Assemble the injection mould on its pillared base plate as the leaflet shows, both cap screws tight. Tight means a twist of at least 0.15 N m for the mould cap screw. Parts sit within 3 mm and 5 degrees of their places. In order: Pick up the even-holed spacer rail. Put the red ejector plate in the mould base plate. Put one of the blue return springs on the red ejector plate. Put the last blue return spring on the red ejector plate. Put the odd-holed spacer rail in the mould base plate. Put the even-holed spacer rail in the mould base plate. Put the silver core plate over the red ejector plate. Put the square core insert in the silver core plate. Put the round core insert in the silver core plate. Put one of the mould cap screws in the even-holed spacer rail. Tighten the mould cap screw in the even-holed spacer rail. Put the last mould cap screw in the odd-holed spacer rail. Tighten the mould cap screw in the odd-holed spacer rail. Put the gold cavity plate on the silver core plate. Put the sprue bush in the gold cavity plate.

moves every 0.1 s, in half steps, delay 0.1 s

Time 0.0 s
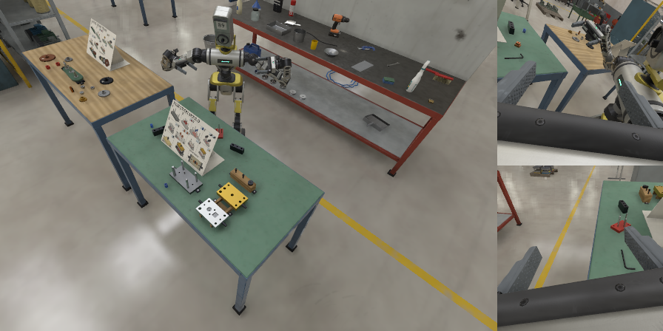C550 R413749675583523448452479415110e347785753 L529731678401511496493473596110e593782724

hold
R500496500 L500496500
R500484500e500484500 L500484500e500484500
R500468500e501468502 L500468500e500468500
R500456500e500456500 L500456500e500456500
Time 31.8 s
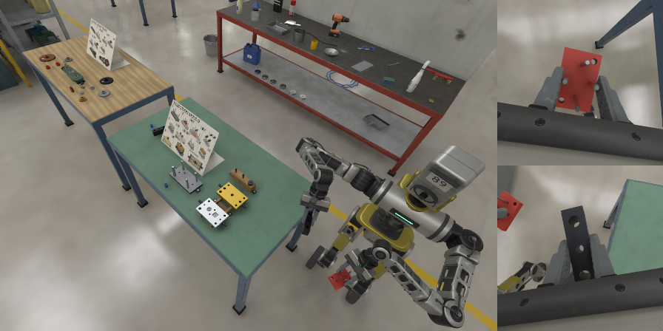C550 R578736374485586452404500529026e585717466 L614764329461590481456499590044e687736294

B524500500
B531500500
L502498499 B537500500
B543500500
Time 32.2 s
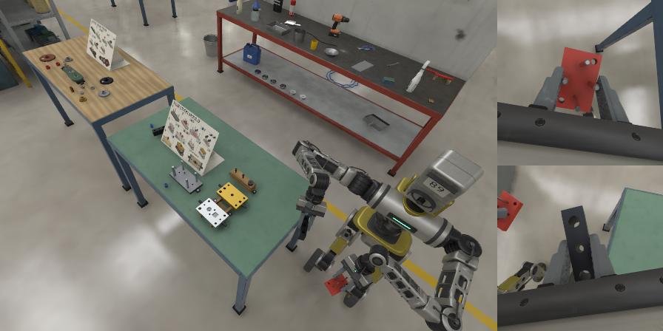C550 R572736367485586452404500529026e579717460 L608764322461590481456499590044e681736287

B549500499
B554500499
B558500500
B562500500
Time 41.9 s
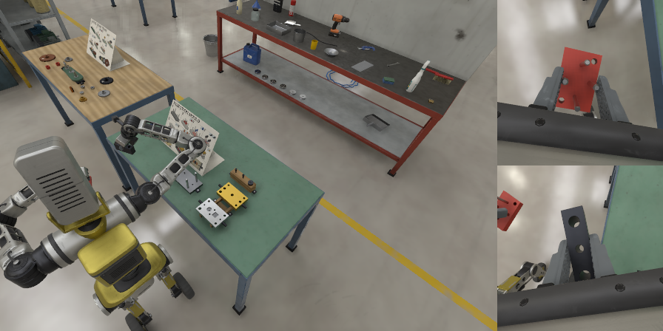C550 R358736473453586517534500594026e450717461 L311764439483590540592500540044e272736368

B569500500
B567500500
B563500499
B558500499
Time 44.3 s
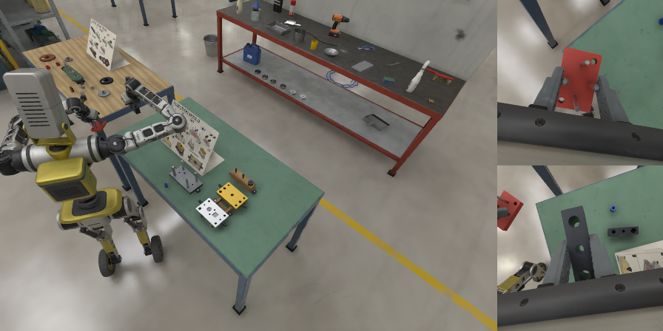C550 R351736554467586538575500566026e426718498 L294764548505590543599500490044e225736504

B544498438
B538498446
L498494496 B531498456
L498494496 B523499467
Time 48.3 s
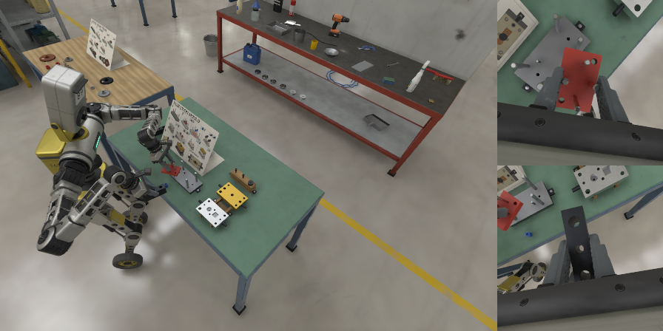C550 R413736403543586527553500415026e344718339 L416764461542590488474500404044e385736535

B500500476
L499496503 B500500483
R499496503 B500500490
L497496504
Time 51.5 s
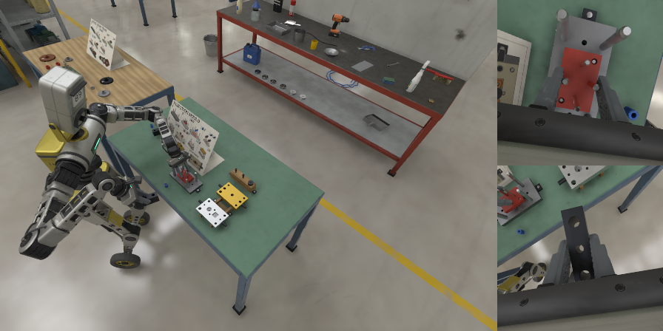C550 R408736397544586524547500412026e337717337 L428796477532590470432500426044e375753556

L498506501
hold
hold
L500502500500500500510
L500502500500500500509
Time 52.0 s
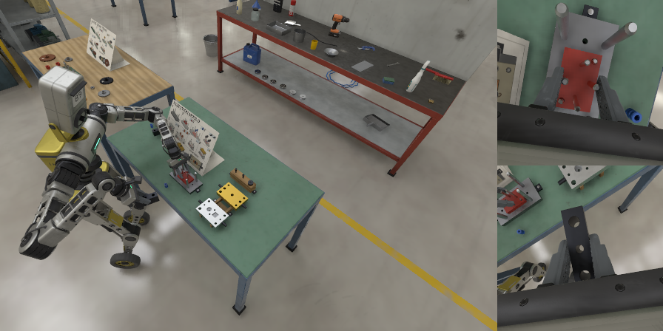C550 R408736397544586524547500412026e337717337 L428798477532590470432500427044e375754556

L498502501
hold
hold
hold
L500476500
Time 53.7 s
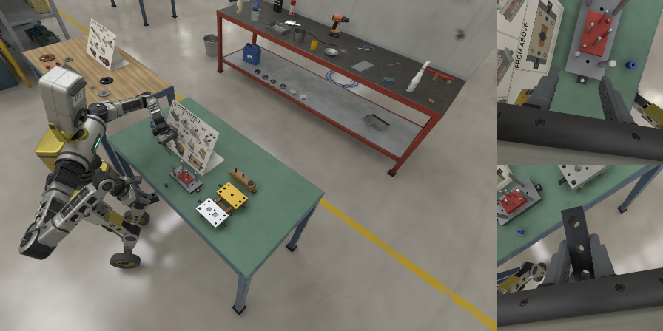C550 R408736397544586524547500412026e337717337 L410773504532591473436500423052e355741581

L438506587501494502500
L440506586503494501500
L440506586504494503500
L440506586502496504500
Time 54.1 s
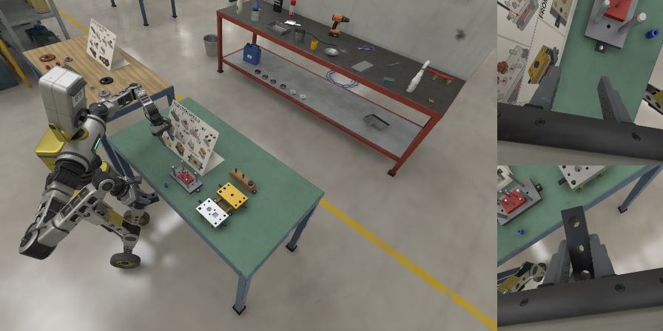C550 R408736397544586524547500412026e337717337 L399775520533591475439500420050e338737590

L439504589501496502500
L439504589501494502500
L438506587501494502500e379438487
L441506588501494502500e385444475
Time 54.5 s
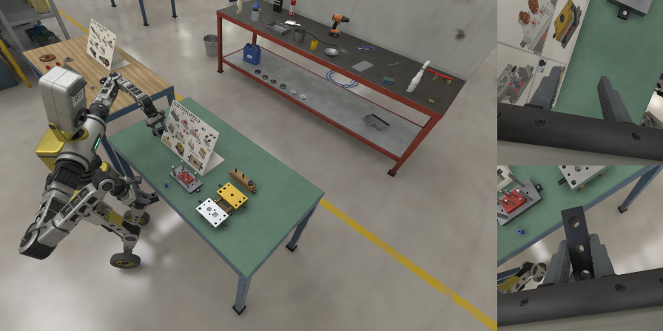C550 R408736397544586524547500412026e337717337 L384776541532592478443500418050e304720594

L441504588501494502500
L438506587502494504500
L440506586502496504500
L440512586501496502500
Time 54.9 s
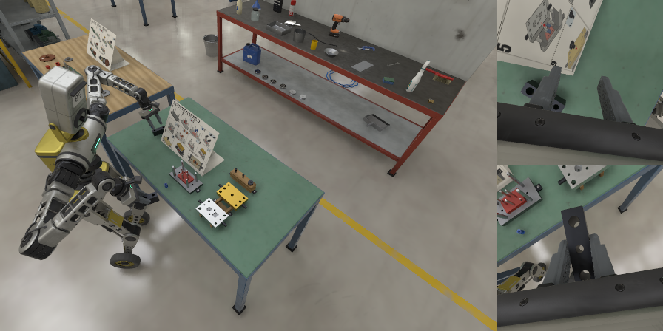C550 R408736397544586524547500411026e337718337 L373777557532593480446500416050e288712588

L440520586501494502500
L445534581502494504500e458496474
L448548575502494504500e472508485
L454564568502494504500e488508495
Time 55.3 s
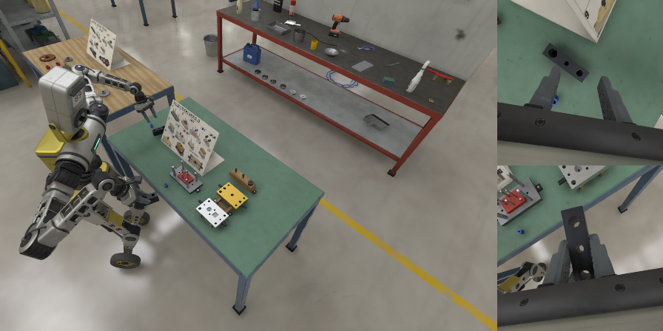C550 R408736397544586524547500412026e337718337 L361781575531593481450500414050e275708580

L460572558
L471564541503496501500
L482546527503496501500
L488524513
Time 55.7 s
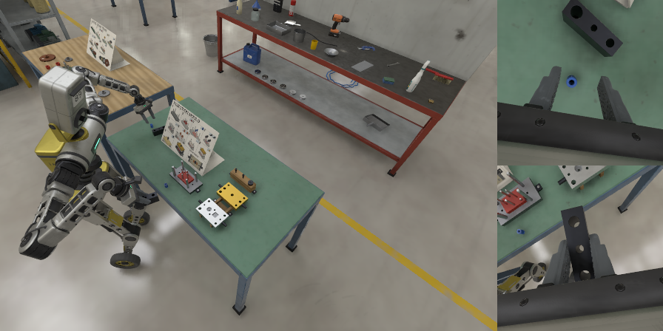C550 R408736397544586524547500412026e337717337 L353795588531594483453500412050e274710580

L496508504
hold
hold
hold
L498518501
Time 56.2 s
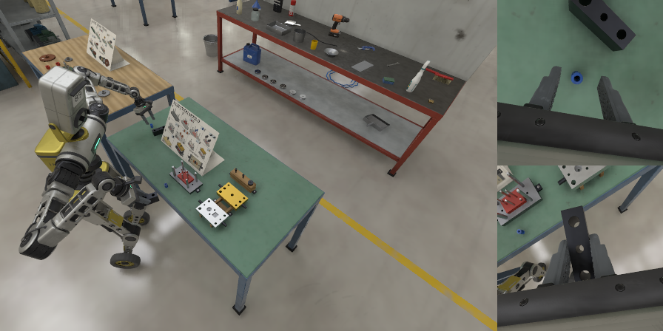C550 R408736397544586524547500412026e337717337 L351798589530594484453500412050e275710581

L497538504
L500546504
L499540503
L498524501
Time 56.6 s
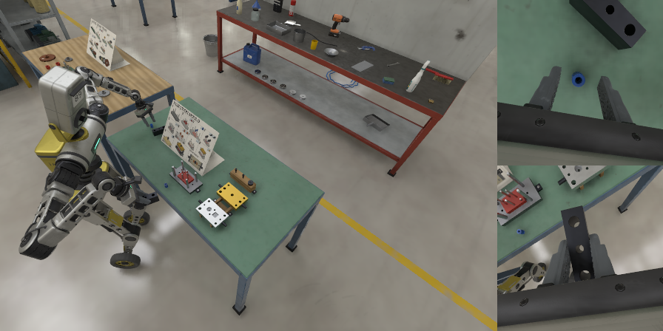C550 R408736397544586524547500412026e337717337 L351806590530594484453500412050e278712583

hold
L500500500
L500498500500500500460
L500500500500500500460
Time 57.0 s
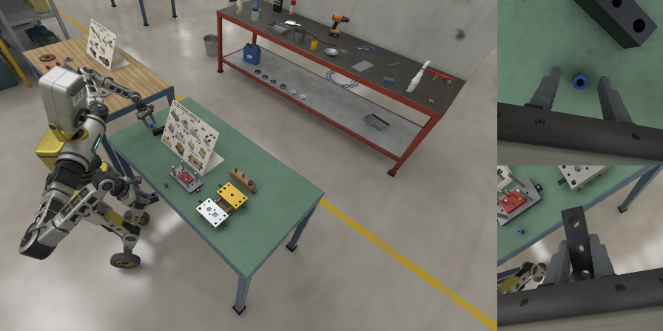C550 R408736397544586524547500412026e337717337 L351808590530594484453500412050e279713584

L500500500500500500460
L500500500500500500483
hold
hold
L499476498
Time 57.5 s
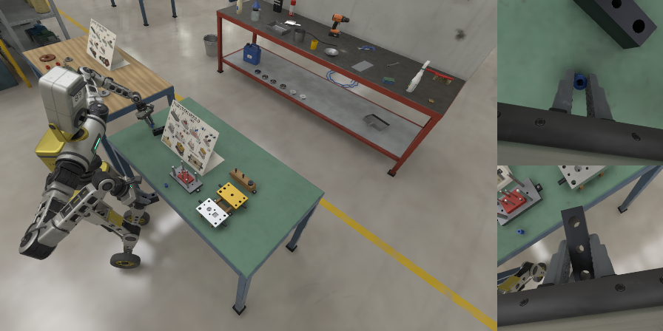C550 R408736397544586524547500412026e337717337 L351808590530594484453500412017e279713584

L504450494e479490484
L513434480e479490484
L529432463
L545448442
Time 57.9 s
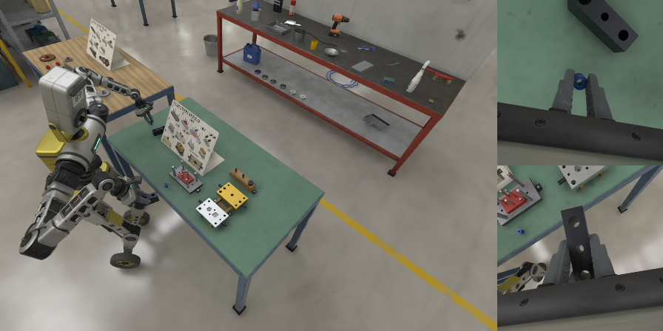C550 R408736397544586524547500411026e337717337 L353799588530594484453500412017e275711581

L555468426
L561478416
L563480415
L563482415e560528535
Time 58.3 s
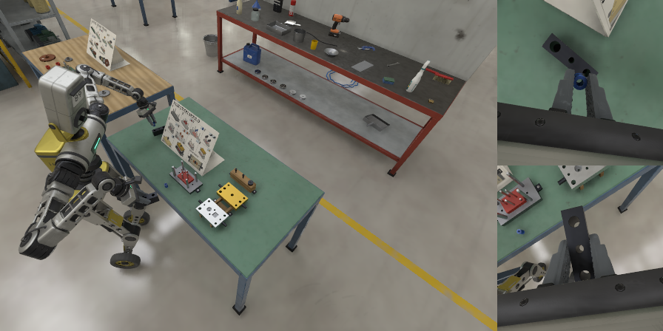C550 R408736397544586523547500411026e337717337 L365790571530594484453500412017e284710586

L562482418e569540535
L562482418
L561482416
L561482416
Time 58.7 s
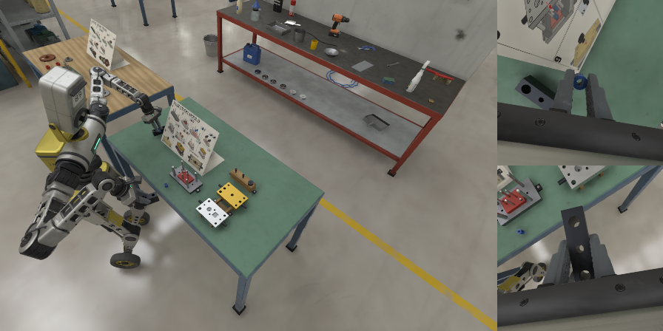C550 R408736397544586524547500411026e337718337 L377786555530594484453500412017e296717591

L563480417
L563480417
L561482416
L561482416e624546476
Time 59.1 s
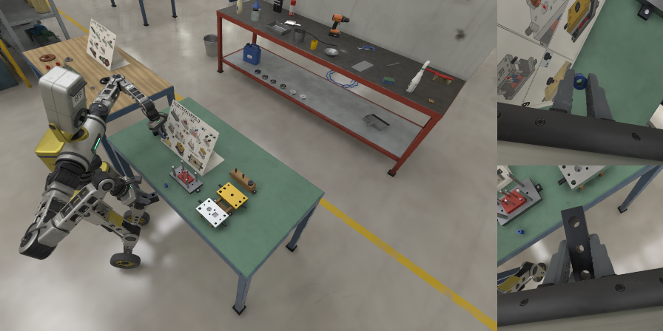C550 R408736397544586523547500411026e337717337 L390782537530594484453500412017e321729594

L561480416
L561480416
L563482415
L563482415
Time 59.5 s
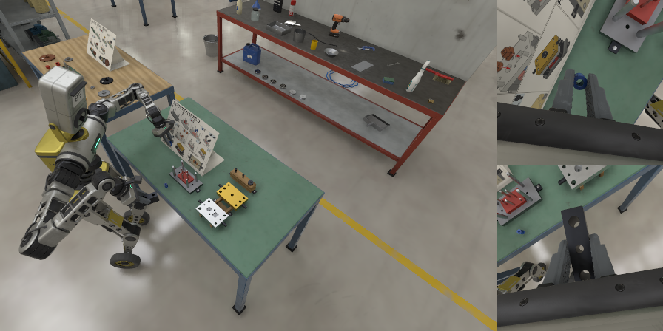C550 R408736397544586523547500411026e337717337 L405778516530594484454500411017e353739583

L562482418
L560482419
L561482416
L561484416
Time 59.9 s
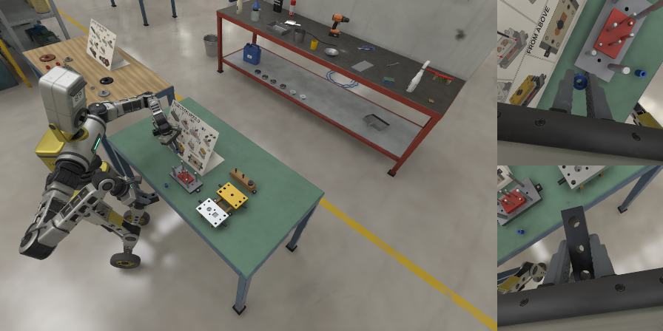C550 R408736397544586523547500411026e337717337 L418774498530594484453500412017e372740567

L560492419
L549526433
L535558453
L518568478
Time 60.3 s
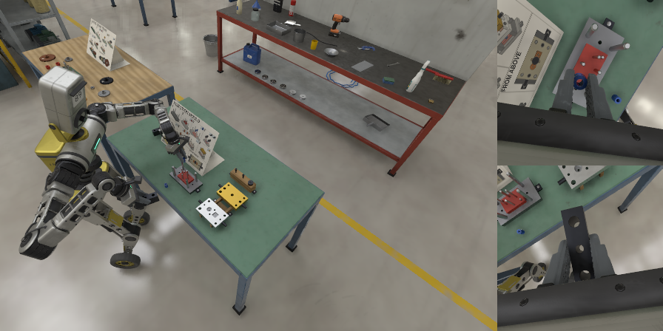C550 R408736397544586524547500411026e337717337 L430776482530594485453500411017e381742552

L506556495
L498532501
hold
hold
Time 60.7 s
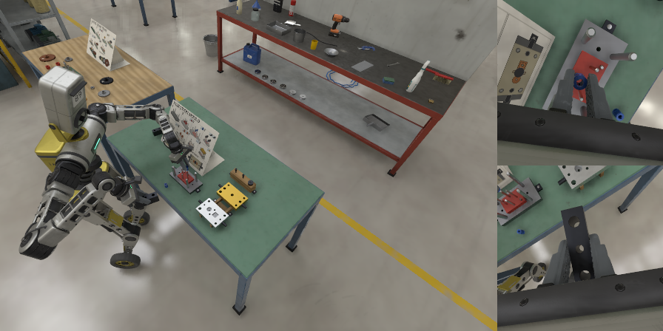C550 R408736397544586524547500412026e337717337 L431786480530594484453500412017e380746552

hold
L499508503
L499516503
L500518500
L500518500
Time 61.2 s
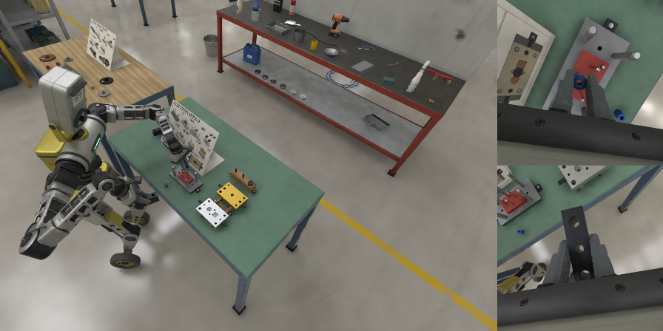C550 R408736397544586524547500412026e337717337 L431788481530594484453500412017e380746552

L500528500
L498538501
L500542500
L498538501
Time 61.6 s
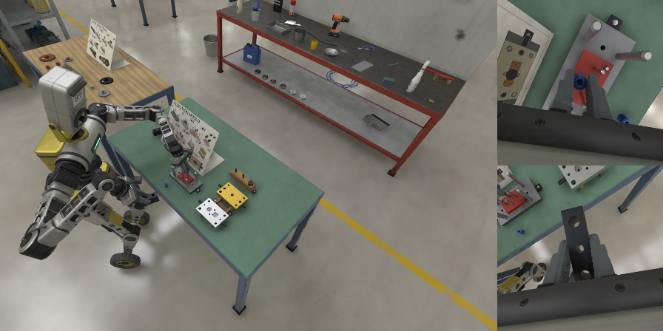C550 R408736397544586524547500412026e337717337 L431794481530594484453500412017e379749552

L500526500
L498516501
L500508500
hold
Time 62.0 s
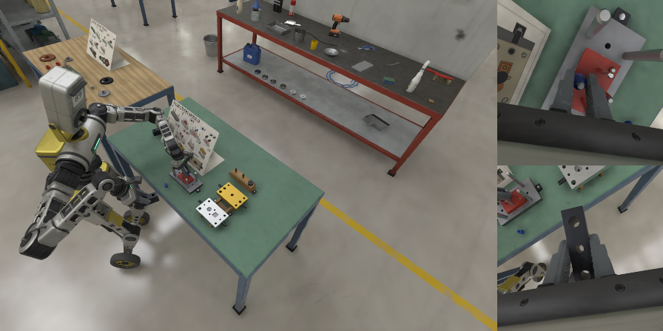C550 R408736397544586524547500412026e337717337 L431800481530594484453500412017e378752552

hold
L500500500
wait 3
L500500500500500500510
L500500500500500500506
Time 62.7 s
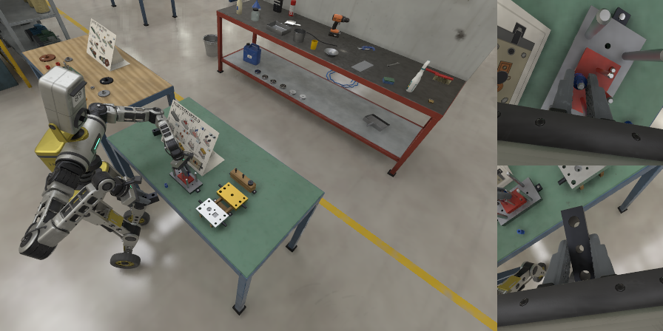C550 R408736397544586524547500412026e337717337 L431800481530594484453500412017e378752552

hold
hold
hold
hold
L500474500
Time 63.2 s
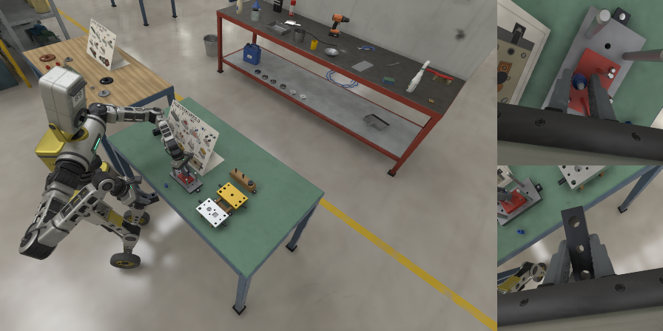C550 R408736397544586524547500412026e337717337 L431800481530594484453500412023e378752551

L498448501
L498424501
L497416499500500500504
L487414493500498500500
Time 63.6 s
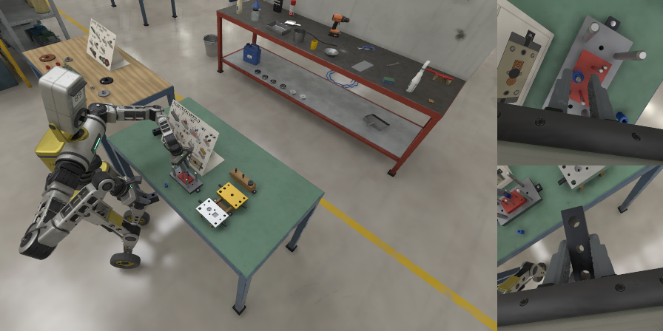C550 R408736397544586524547500412026e337717337 L431788481530594484453500411024e379748552

L469424482500494500511
L441458467500488500500
L419500455500484500507
L413534452500482500500
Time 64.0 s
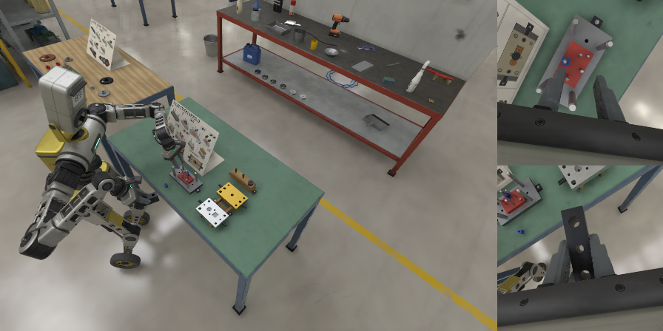C550 R408736397544586524547500412026e337717337 L422775476532594486459500409045e382741550

L419554455501482502503
L432574462501482502500
L445584470500482500500
L462574481500486500500
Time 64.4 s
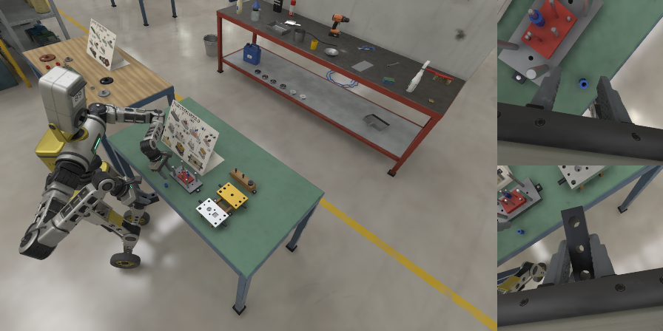C550 R408736397544586524547500411026e337717337 L406788467533594491472500404048e383749543

L477556489498490501500
L491532496
hold
hold
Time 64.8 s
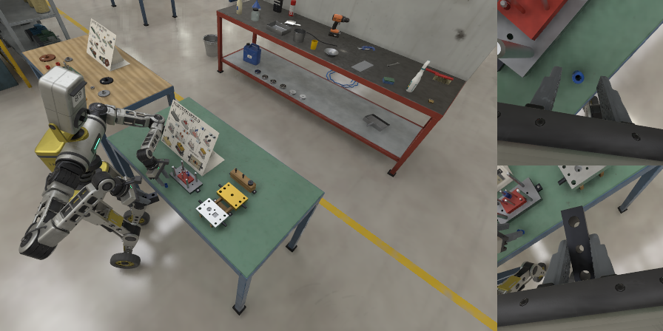C550 R408736397544586524547500412026e337717337 L402799464533594492478500402048e381756540

hold
L498518501
L498538501502500499500
L498546501
L500538500
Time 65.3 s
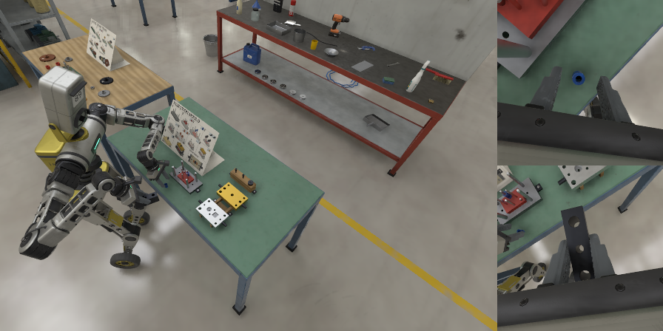C550 R408736397544586524547500412026e337717337 L402802465533594493478500402048e380758540

L501522502
hold
L500500500
L500500500500500500460
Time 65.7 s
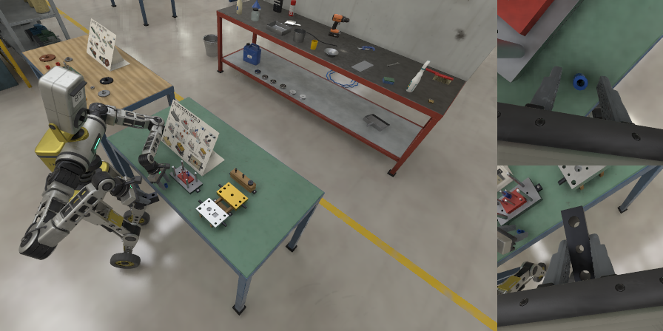C550 R408736397544586524547500412026e337717337 L402808465533594493478500402048e379760541

L500500500500500500460
L500500500500500500473
hold
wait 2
L500472500
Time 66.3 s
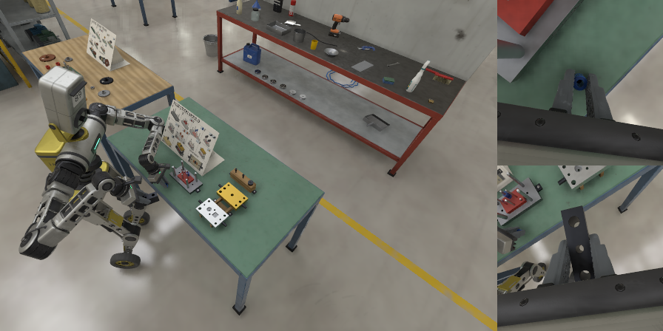C550 R408736397544586524547500412026e337717337 L402808465533594493478500402017e379760540

L504446503500506500500
L517426507500520500500
L534420514500532500500
L549422518498546501500
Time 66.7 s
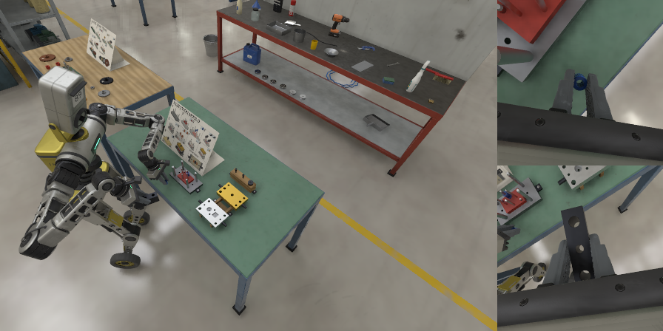C550 R408736397544586524547500412026e337717337 L405796466533594490469501405017e381752544

L556430523500556500500
L560434526500560500500
L560442526500560500500
L556472523500554500500
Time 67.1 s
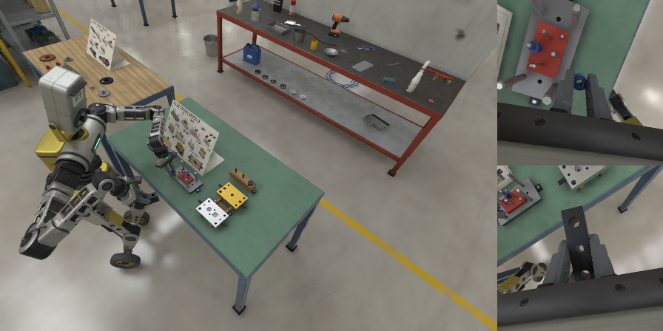C550 R408736397544586524547500412026e337717337 L415783470527594479438500422017e381744550

L546506520499546498500
L527534513499530498500
L510544506
L500532500
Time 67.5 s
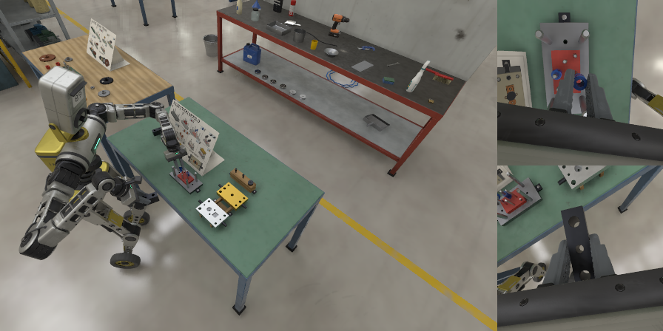C550 R408736397544586524547500412026e337717337 L425782474518594471416500446017e381743552

hold
hold
hold
L498506501
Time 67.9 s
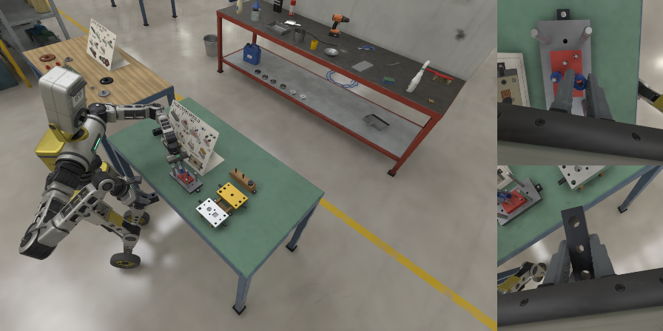C550 R408736397544586524547500412026e337717337 L425786474519594471415500447017e380745552

L498514501
L500518500
L500518500
L500528500
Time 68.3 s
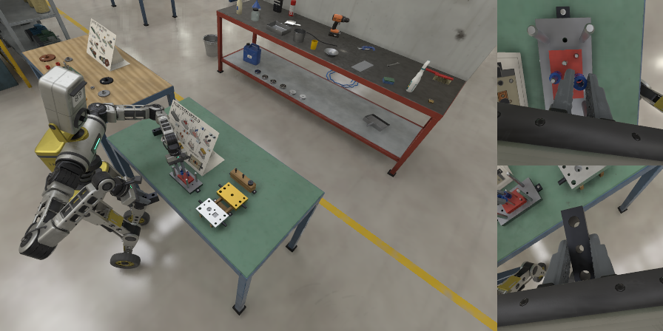C550 R408736397544586524547500412026e337717337 L425789474519594471415500447017e380746552

L498540501
L498542501
L500538500
L500528500
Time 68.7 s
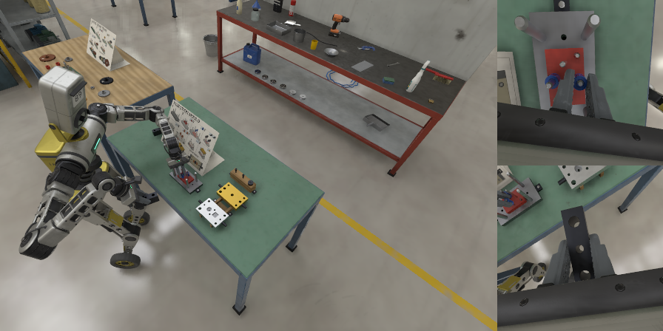C550 R408736397544586524547500412026e337717337 L425797474518594471415500447017e379749552

L500516500
hold
hold
L498502501501500502510
L498502501501500502507
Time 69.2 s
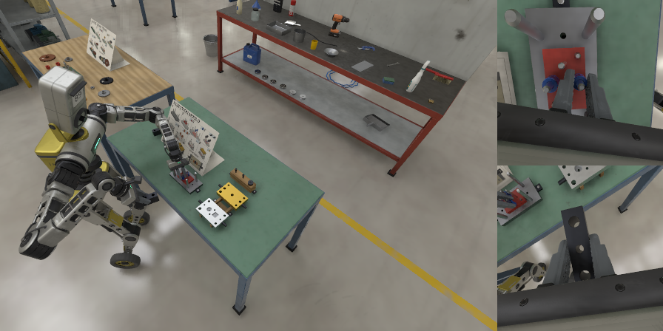C550 R408736397544586524547500412026e337717337 L425800474519594471415500447017e378751552

L500502500500500500500
hold
hold
hold
L498474501
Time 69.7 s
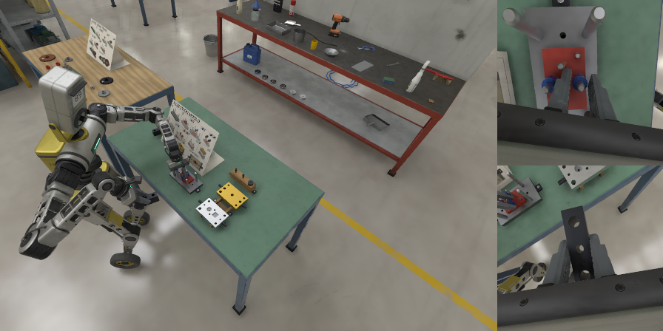C550 R408736397544586524547500412026e337717337 L425800474518594471415500447024e378751552

L498446501
L500424500
L499418503
L494414510501494502500
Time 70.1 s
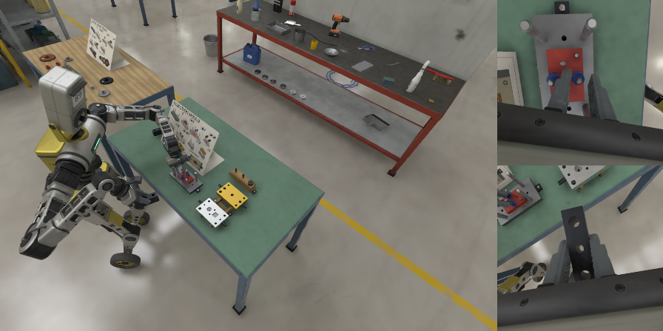C550 R408736397544586524547500412026e337717337 L425791474518594471415500447024e379747552

L486420521501484502509
L470436542504468503500
L454458564506454504507
L445476577505446506500
